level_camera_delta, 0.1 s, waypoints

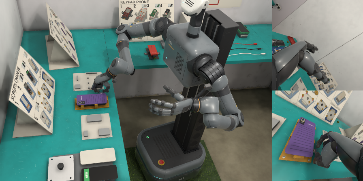R -122 1136 1199, 4 100 -6, -98 5 17, 6, tips 17 30 108, 25 62 109, 6 44 72, -13 40 64. L 155 784 825, -86 -10 50, 50 1 87, 96, tips 17 13 122, 29 -106 123, 6 -107 125, -18 -107 121. Base. Camera 1164, 5 68 73, 100 -7 0

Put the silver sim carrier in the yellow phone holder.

R504500508497496501499t499500500i500500500m500500501r500500501 L500500501 B500500501
